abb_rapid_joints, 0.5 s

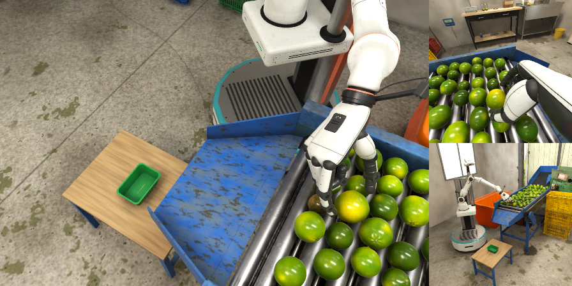R joints -81 27 94 131 -27 -47, 224 759 511, -19 58 -79, 97 24 -6, 53, tips 21 15 177, 21 117 178, 9 62 106, -14 57 94, -30 55 85. Torso joints 344. Camera 572 959 1139, -14 -54 -83, -97 25 0
MoveAbsJ [-81.1,26.7,94.4,130.9,-27.2,-46.6], vmax, fine, tool0;
g_MoveTo 52.9;
Set_thumb [21.4,15.2,176.5];
Set_index [21.0,117.1,177.6];
Set_middle [8.6,61.7,105.8];
Set_ring [-13.8,57.1,94.0];
Set_little [-30.5,55.5,85.1];
Set_torso [343.8];

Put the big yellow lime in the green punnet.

MoveAbsJ [-81.2,27.5,94.2,129.4,-26.9,-45.1], vmax, fine, tool0;
Set_thumb [21.4,15.4,176.5];
Set_index [21.0,117.4,177.6];
Set_middle [8.6,61.2,105.4];
Set_ring [-13.9,57.4,94.4];
Set_little [-30.0,55.3,85.5];
